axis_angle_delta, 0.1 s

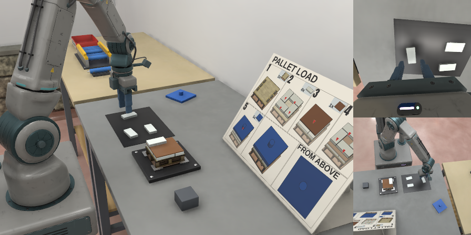R 371 275 45, -1 0 -100, 15 -99 0, 44. Base. Camera 88 -769 552, 37 81 -46, 91 -42 0

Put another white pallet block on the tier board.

position: 0.0 0.1 -0.3; rotation: 0.76 -0.49 0.43 0.3
base: 0.0 0.0 0.0
